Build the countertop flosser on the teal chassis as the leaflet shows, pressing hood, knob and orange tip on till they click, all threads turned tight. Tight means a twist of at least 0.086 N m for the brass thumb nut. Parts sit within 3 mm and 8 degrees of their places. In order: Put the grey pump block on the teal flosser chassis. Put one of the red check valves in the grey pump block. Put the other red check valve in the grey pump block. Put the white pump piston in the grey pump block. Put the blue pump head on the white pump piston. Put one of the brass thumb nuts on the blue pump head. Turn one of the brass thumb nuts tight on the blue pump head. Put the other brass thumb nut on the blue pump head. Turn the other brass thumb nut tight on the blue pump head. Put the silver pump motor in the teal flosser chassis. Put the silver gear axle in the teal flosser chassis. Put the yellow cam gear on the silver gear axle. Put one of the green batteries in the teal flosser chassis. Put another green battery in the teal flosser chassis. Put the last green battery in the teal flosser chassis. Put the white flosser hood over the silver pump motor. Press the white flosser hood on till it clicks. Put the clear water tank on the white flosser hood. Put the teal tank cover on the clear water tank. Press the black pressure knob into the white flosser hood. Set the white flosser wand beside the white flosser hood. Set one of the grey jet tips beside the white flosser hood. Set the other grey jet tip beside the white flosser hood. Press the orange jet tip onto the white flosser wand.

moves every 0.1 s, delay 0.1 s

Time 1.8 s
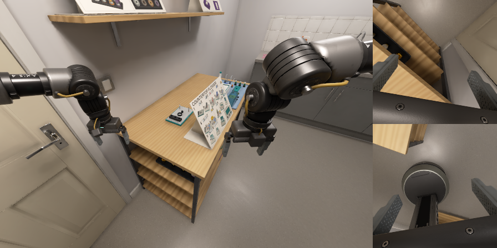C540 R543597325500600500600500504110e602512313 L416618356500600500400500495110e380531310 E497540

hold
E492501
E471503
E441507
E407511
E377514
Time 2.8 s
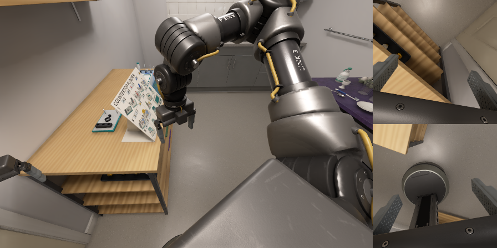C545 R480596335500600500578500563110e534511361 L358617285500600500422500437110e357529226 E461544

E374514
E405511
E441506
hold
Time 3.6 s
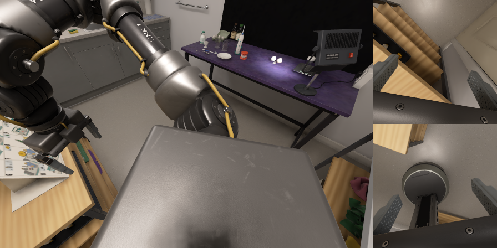C549 R420594304500600500523500597110e447510357 L356616189500600500478500402110e391528143 E423549

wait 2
R500497500e500497500 L500497500e500497500
R500491500e500491500 L500491500e500491500
R500483500e500483500 L500483500e500483500
R501476500e500477500 L501476500e500477500
R501470500e502473500 L501470500e501473500
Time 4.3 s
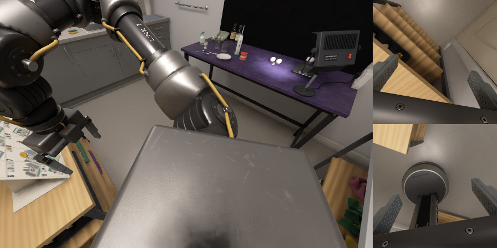C549 R420594304500600500523500597110e448510357 L356616189500600500478500402110e391528143 E423549

R501471500e502473500 L501471500e501474500
R500474500e501475500 L500473500e501475500
R500476500e500476500 L500476500e500476500
R500477500e499477500 L499477500e500476500
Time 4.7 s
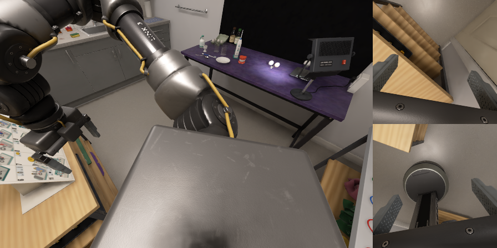C549 R420593304500600500523500597110e448509357 L356614189500600500478500402110e391527143 E423549

R500475500e500475500 L500476500e500476500
R500476500e500476500 L500476500e500476500
R500475500e500476500 L501475500e500476500
R501477500e500477500 L500476500e500476500
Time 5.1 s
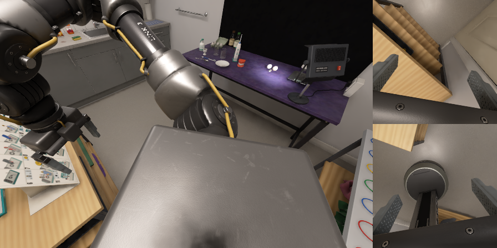C549 R420593304500600500523500597110e448509357 L356614189500600500478500402110e391527142 E423549

R500477500e500476500 L500476500e500476500
R500478500e500476500 L500477500e500477500
R500480500e498479500 L500481500e499479500
R500486500e497484500 L500487500e499484500
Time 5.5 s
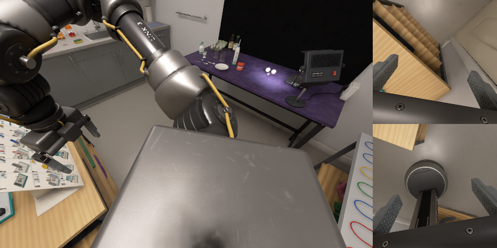C549 R420593304500600500523500597110e448509357 L356614189500600500478500402110e391527143 E423549

L500494500
hold
R500500500
hold
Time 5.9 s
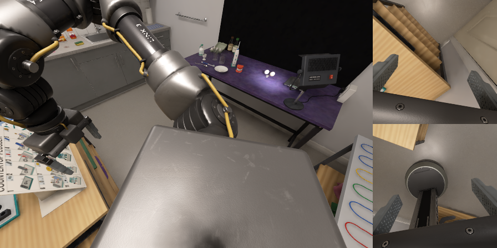C549 R420595304500600500523500597110e447510358 L356616189500600500478500402110e391528143 E423549

hold
hold
B499500496
B498500487
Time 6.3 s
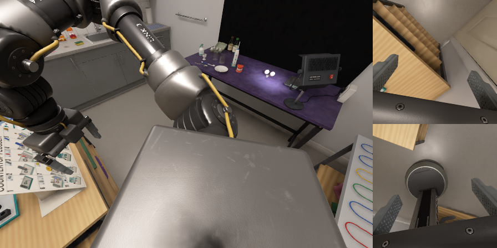C549 R420594304500600500523500597110e447510358 L356616189500600500478500402110e391528143 E423549

B496500473
L501499502 B493500459
R502499503 B491500446
R503499503 L502498504 B489501436
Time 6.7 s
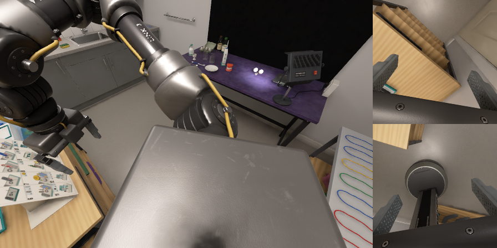C549 R420594304500600500523500597110e445510357 L356616190500600500478500402110e393528141 E423549

B488501428
B487501423
B486501421
B486501421
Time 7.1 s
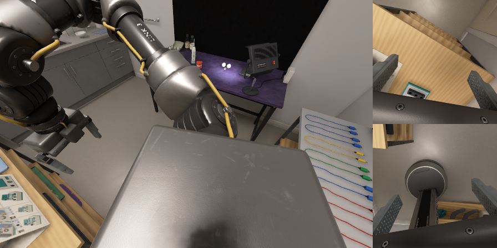C549 R420594304500600500523500597110e443510356 L356616190500600500478500402110e393528140 E423549

B487501422
B488501427
B489501434
B490501443
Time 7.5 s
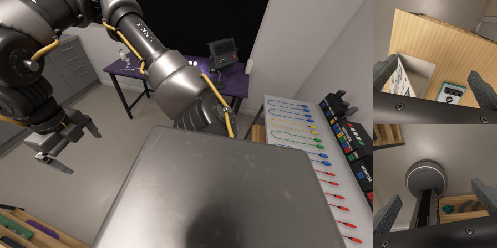C549 R420594304500600500523500597110e444510356 L356616190500600500478500402110e392528140 E423549

B492500455
L500500498 B494500469
B497500481
R499500498 L499500497
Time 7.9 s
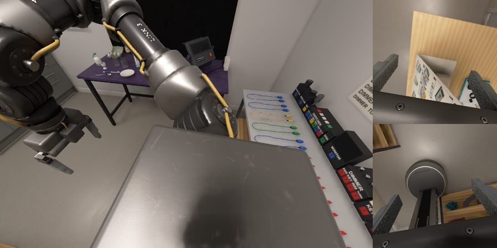C549 R420594304500600500523500597110e446510357 L356616190500600500478500402110e391528142 E423549

R498500498 L499501497 B500500498
L499501498 B500500498
B499500496
B499500494
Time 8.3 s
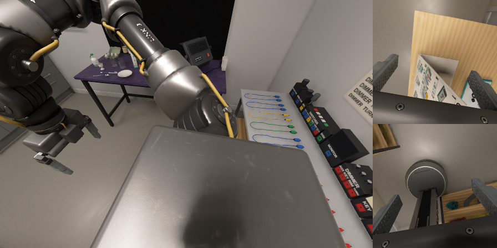C549 R420594304500600500523500597110e448510358 L356616189500600500478500402110e391528143 E423549

B498500492
B499500491
B498500490
B498500488
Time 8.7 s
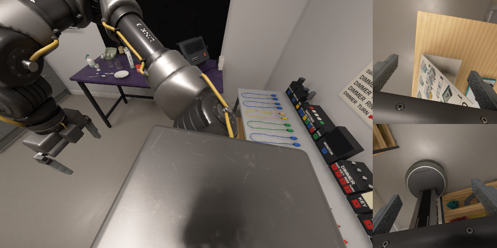C549 R420594304500600500523500597110e447510357 L356616189500600500478500402110e391528142 E423549

B498500487
B498500486
B497500485
B497500483
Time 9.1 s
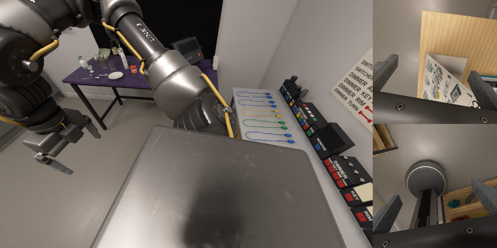C549 R420594304500600500523500597110e447510357 L356616189500600500478500402110e391528142 E423549

B497500483
B497500482
B497500482
B497500481
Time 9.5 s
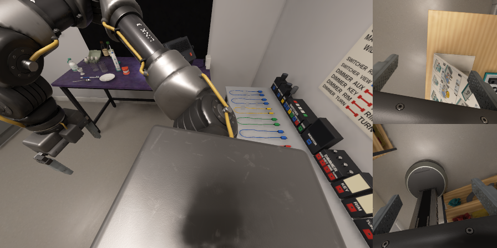C549 R420594304500600500523500597110e446510357 L356616189500600500478500402110e391528142 E423549

B497500482
B497500481
B497500481
B497500481
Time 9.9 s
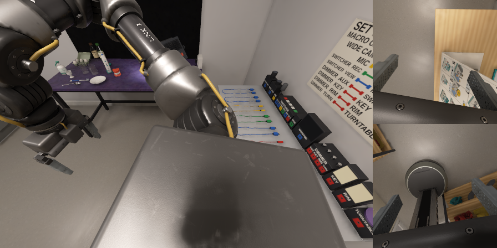C549 R420594304500600500523500597110e446510357 L356616189500600500478500402110e391528142 E423549

B497500482
B497500483
B497500483
B497500483
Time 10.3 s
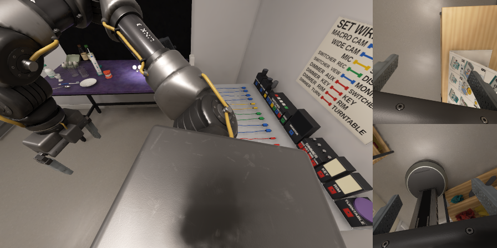C549 R420594304500600500523500597110e447510357 L356616189500600500478500402110e391528142 E423549

B497500484
B497500486
B498500487
B498500488
